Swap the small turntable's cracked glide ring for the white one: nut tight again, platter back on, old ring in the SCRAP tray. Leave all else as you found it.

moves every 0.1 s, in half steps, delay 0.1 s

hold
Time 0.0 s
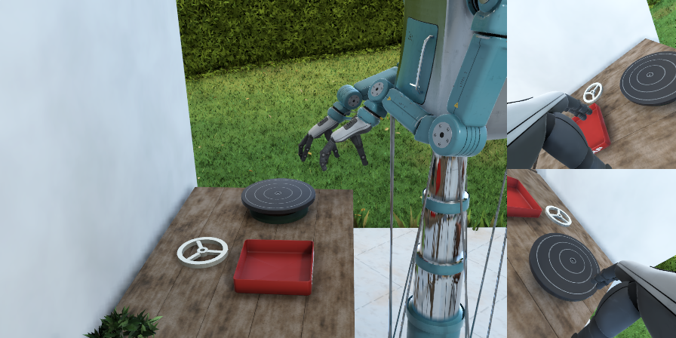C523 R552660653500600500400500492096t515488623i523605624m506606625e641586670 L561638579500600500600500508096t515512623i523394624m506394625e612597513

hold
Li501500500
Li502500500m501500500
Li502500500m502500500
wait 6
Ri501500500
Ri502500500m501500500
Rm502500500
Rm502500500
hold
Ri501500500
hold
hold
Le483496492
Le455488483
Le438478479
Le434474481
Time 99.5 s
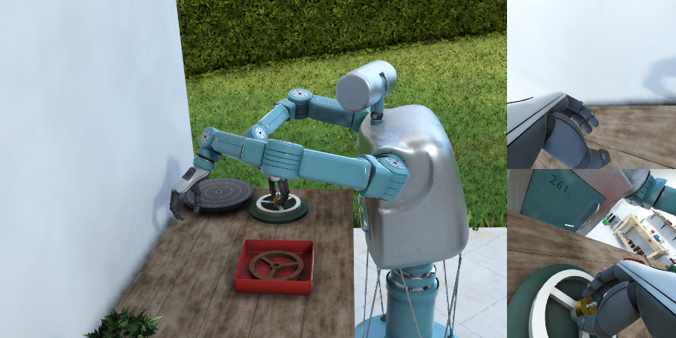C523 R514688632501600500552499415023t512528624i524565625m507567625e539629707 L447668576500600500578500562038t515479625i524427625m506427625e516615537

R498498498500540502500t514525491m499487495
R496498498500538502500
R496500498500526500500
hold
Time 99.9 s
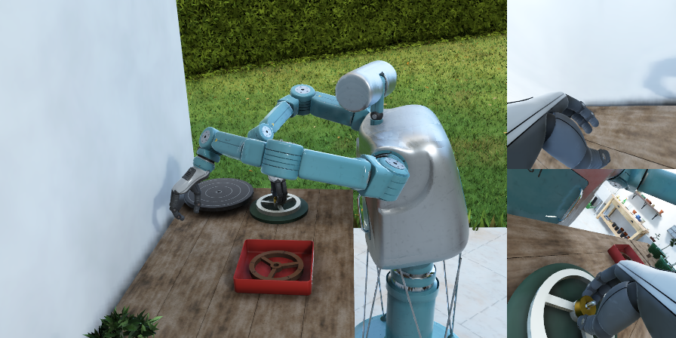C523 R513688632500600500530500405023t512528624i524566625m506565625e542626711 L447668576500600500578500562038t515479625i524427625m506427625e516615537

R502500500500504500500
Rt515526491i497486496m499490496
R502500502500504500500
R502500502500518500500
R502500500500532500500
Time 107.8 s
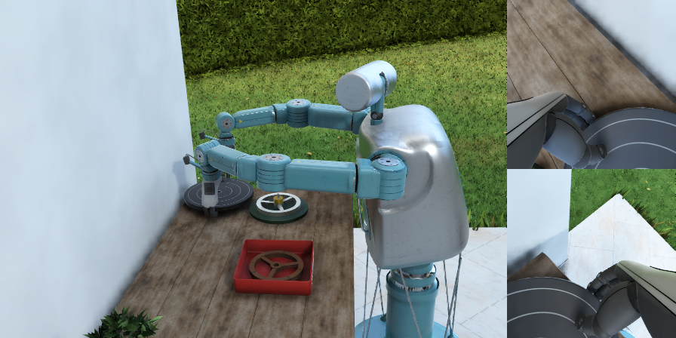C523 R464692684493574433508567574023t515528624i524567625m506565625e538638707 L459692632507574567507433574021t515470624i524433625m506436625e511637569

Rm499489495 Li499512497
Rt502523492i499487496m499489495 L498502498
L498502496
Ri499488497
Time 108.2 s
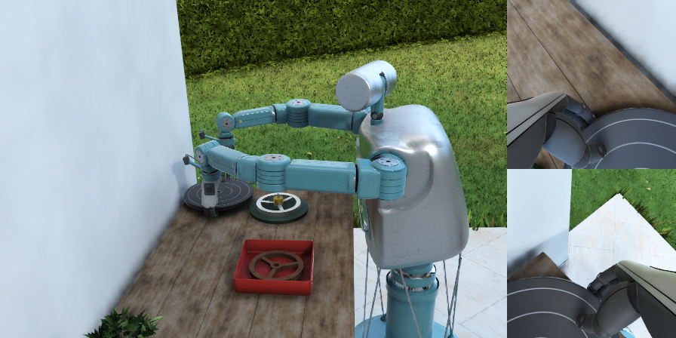C523 R464692684493574433508567573020t515529624i523565625m506564624e538638708 L458692632507574567507432573020t515470624i524434625m506436625e510638568

hold
hold
R500492502 L500494498
R500482502 L500484498
R500464502 L500464498
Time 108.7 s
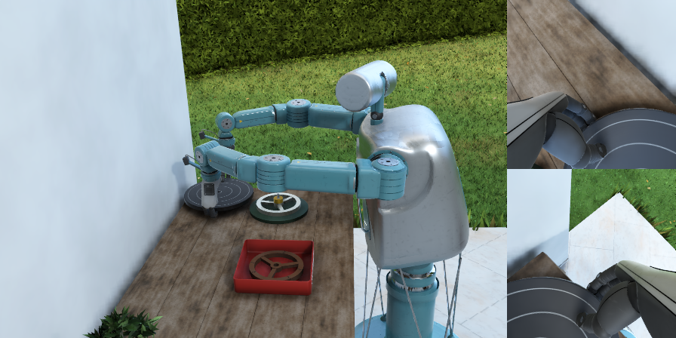C523 R464692684493574433508568573020t515529624i524565625m506563624e538638707 L458692632507574567507432573020t515470624i524434625m506437625e510638568

R502450500 L500448498e503466508
R502440500 L500440498
R502438500 L502438498
R510436497502502500500 L509436495498502500500
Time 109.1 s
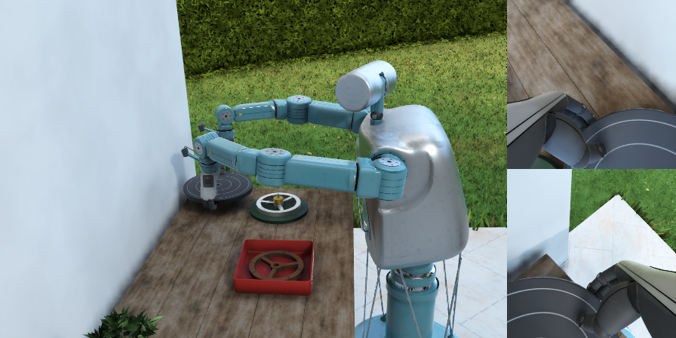C523 R464685684493574433508568573020t515530624i524565625m506564625e538633707 L458685632507574567507432573020t515470624i524434625m506436625e511632569

R523438490e518458518 L519438490498504500500
R550454479502506500500e533464548 L538454478498506500500
R578474468502508500500e545476567 L558474468496508502500
R594490462502510500500e551486570 L570490461496512502500
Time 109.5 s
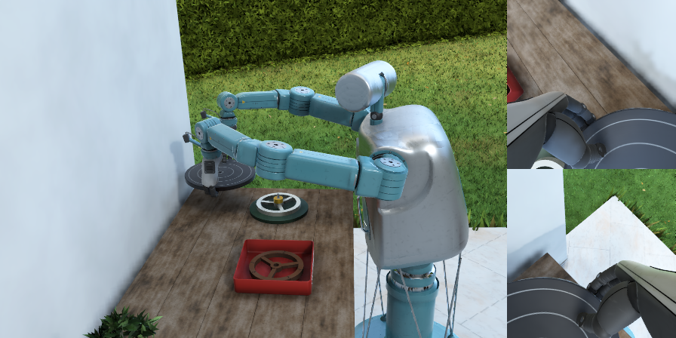C523 R469672682491574433510568573020t515530623i524565625m506564625e542626712 L462672629508573567509432573020t515470623i524434625m506436625e511626563

R599496458502510498500e548490557 L579496458498512500500
R601500456502512498500e543492547 L579498458498512498500
R601500456502512498500e536492536 L577498458498512500500
R603498456502510498500e533488530 L579498460496512500500e517490435
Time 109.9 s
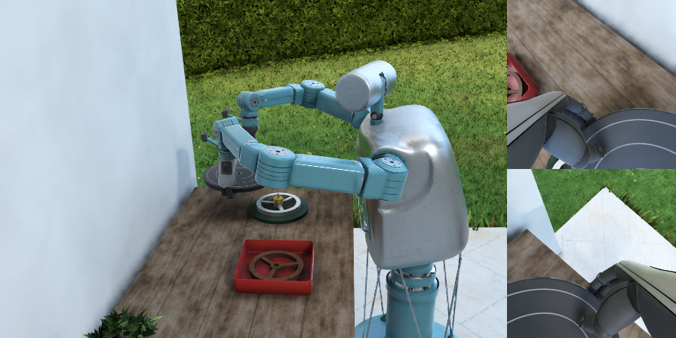C523 R489671673485574434515568572020t515530623i524565625m506564625e553624725 L478671621513574566515432572019t515469623i524434625m506436625e512624545

R601500454502510498500e528488521 L579500458496512500500e518488440
R601500454502510498500e523484514 L577500460498514500500
R599502456502510498500 L574502461498514498500
R582510464502510498500 L564510468496510498500
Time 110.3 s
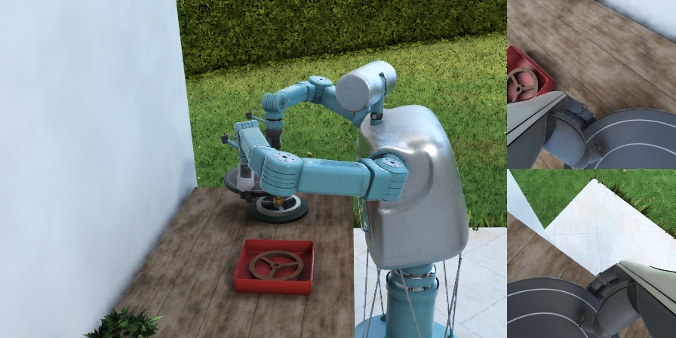C523 R510671663480574435521568571020t515530623i524565625m506564625e560622731 L494671612518574565521432571019t515469623i524434625m506436625e515623531

R559522474 L547520477496506500500
R532528485502502496500 L526528487498504500500
R513526495 L509526495
R504516500502500498500 L500516498
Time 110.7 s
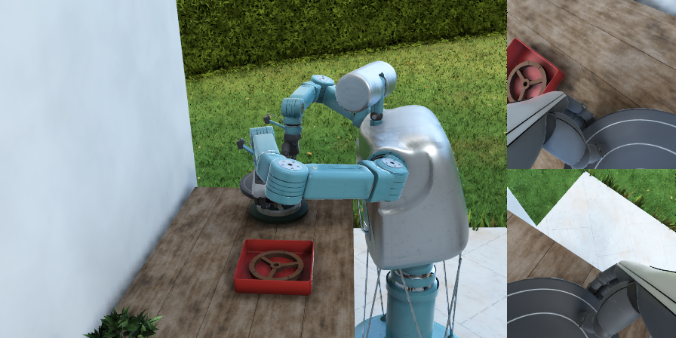C523 R522674657476574437524568569020t515530623i524565625m506564625e561622732 L504674607522574564525432570019t515469623i524434625m506436625e517625524

L500504500
hold
hold
R500504502 L500504500
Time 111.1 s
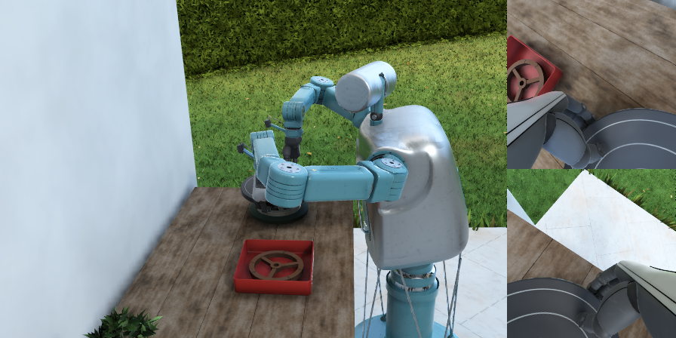C523 R523677657477574437525568569020t515530623i524565625m506564625e561623732 L505677607523573564525432569019t515469623i524434625m506436625e517626524

R500512502 L500512500
R500516502 L500516500
R500518500t504522492i498487496 L500518500
R500518500 L500518500
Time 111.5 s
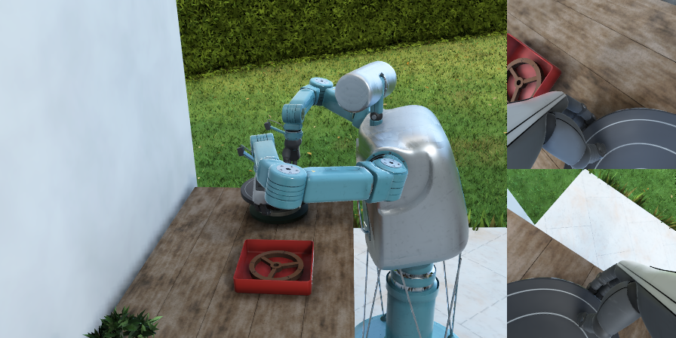C523 R523680657477574437525568569020t515530623i524565625m506564625e561624732 L505680607523573564525432569019t515469623i524434625m506436625e517628524

R502516500 L500516498496500502500t504479493m500513494
R502514502504500498500 L500514498
R500514500502500498500t503517495i499490497m500492497 L500514500t503484495i499509498m500510496
R500508500t501506499i500497499m500497499 L500508500498500500500t501494499i499503500m499503499
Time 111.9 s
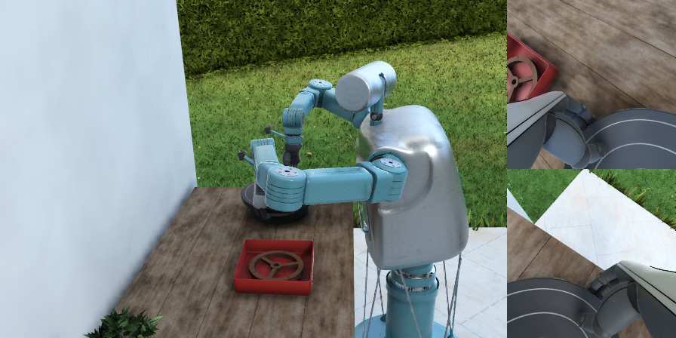C523 R523684657477574437525567570020t515530623i524565625m506564625e560626732 L505684607523574563525433570019t515469623i524434625m507436625e516629524

R500502500502500500500t500499500i499500500m500501500 L500502500t499500500i499500500m499499500
Ri500501500 Lt499501500i500499500m499498500
Rt500499500i500501500m500502500 Lt500501500i500499500m500498500
Rt500498500i500502500m500502500 Lt500501500i500498500m500498500
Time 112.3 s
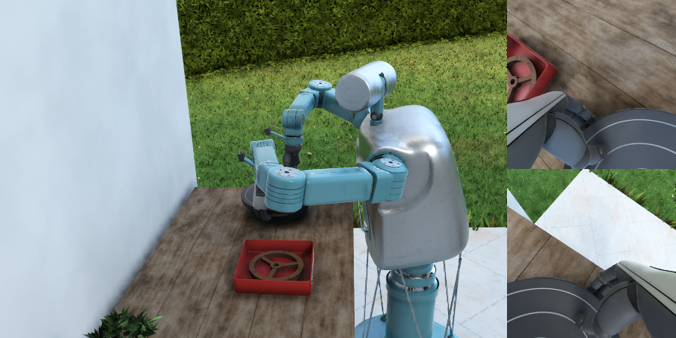C523 R523684657477574437525567569024t515528624i524568625m506565625e560627732 L505684607523574563525433570024t515472624i524432626m506434626e516630524

Rt500494500i500505500m500506500 Lt500506500i500495500m500493500
Rt500491500i500508500m500508500 Lt500510500i500491499m500492499
Rt500491500i500505500 Lt501511500i500494500
Rt500496501 Lt501505500i500499500m500497500
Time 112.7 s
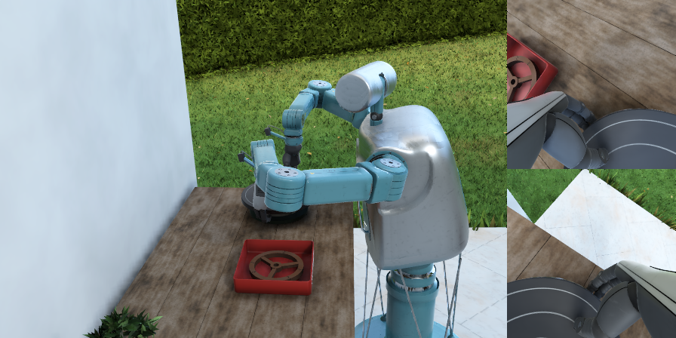C523 R523685657477574437525567570037t515521624i524574625m506572625e560626732 L505685607523574563525433570038t515479624i524425625m506427625e516630525

Lt500501500
Lt500499500
Rt500501500
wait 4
L500498502
hold
hold
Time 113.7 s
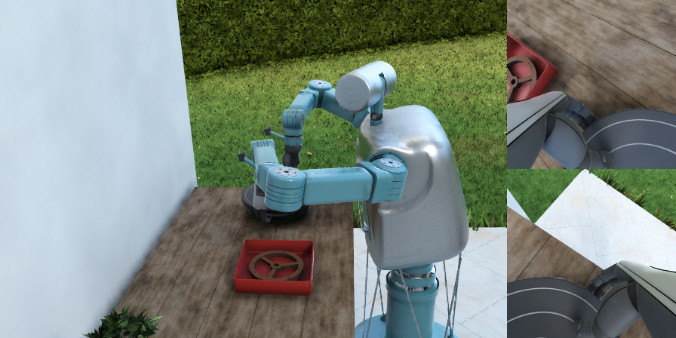C523 R523684657477574437525567570041t515519624i524575625m506574625e559626732 L505684607523574563525433570041t515481624i524426625m506425625e516630525

hold
R503500510 L497500490
R508498523 L494500479
R513490531 L489492469e515492473
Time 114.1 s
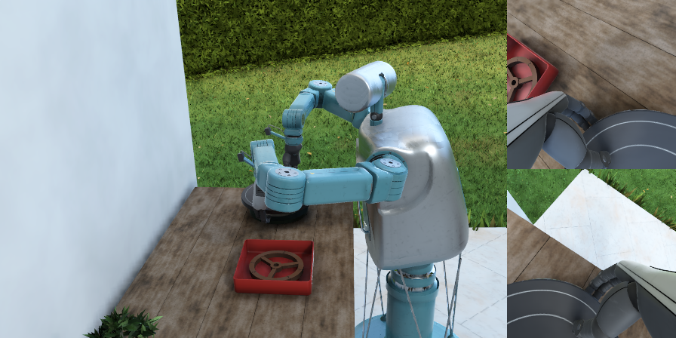C523 R523684658477574437525567570041t515519624i524575625m506574625e560627732 L504684607523574563525433570041t515481624i524426625m506425625e516630524

R514480538 L488478463
R514456540 L486454458
R514434540t500497500i500502500m500503500e544476521 L486434460t500503501i500496500m500497500
R514416540t500492500i500508500m500509500e545470517 L486418460t500509501i500491500m500491500e513484487
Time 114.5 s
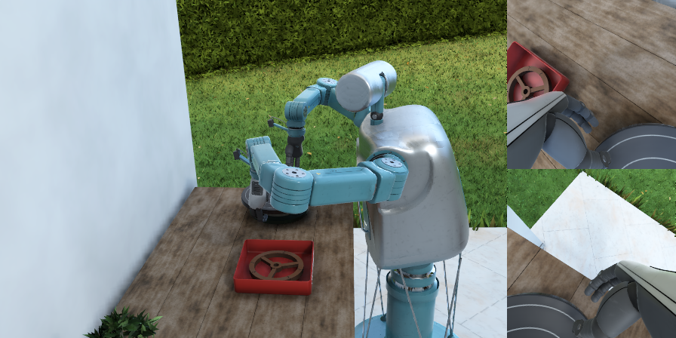C523 R526678666477574437525567570041t515519624i524575625m506574625e568626737 L502677598523574563525433570041t515481624i524426625m506425625e520628518

R514410540t500486500i500513500m500514500e541472514 L488412461t500514500i500486500m500486500e520468478
R512416537t500483500i500517500m500516500 L488416461t500517500i500483500m500483500e522462482
R513426533t500482500i500518500m500517500 L487424467t500518500i500485500m500482500e517468488
R508444523t500482499i500516499m500517500 L490444477t500517499i500487500m500482500
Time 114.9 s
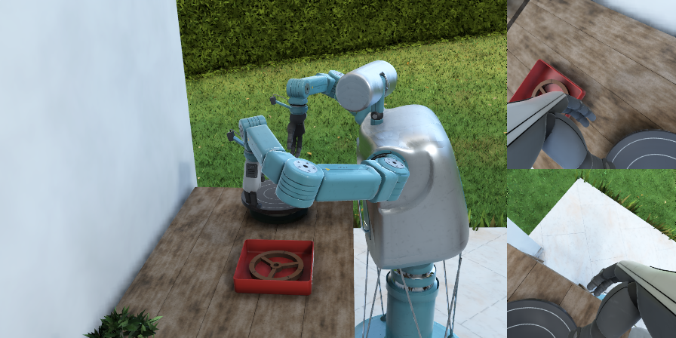C523 R529660675477574437525567570073t515503625i524591626m506590625e577620741 L499660590523574563525433570074t515498625i524408626m506409626e524621514

R505464515t500487498i500511499m500513500 L495464485t500511498i500491500
R501486506i500506499 L497486494i500493498
R500496502 L498496498
hold
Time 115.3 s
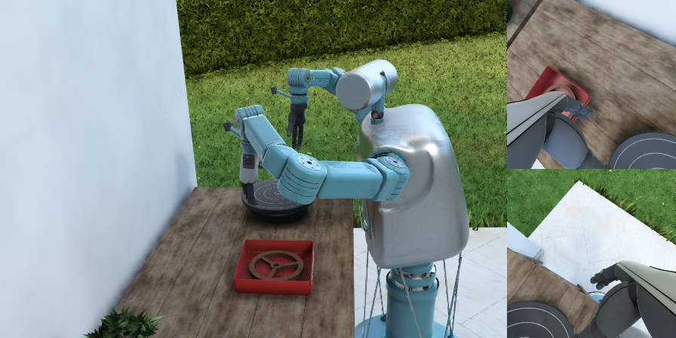C523 R530653677477574437525567570096t515488623i524606624m506606626e580618741 L497653587523574563525433570096t515511623i524398625m506394626e526618513

hold
hold
hold
hold
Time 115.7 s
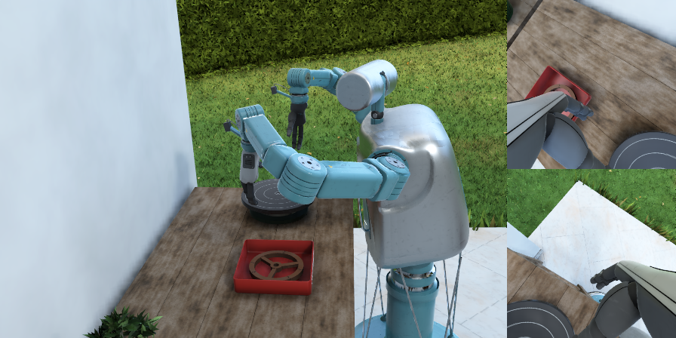C523 R530653677477574437525567570096t515487623i524605625m506606626e580618741 L498653587523574563525433570096t515512623i523398626m506394626e526618513

hold
hold
hold
hold
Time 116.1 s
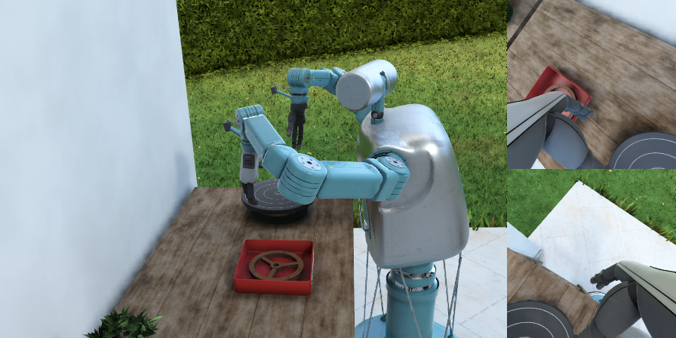C523 R530653677477574437525567570096t515487623i524605625m506606626e580618741 L498653587523574563525433570096t515512623i523398626m506394626e526618513

hold
hold
hold
hold
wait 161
done
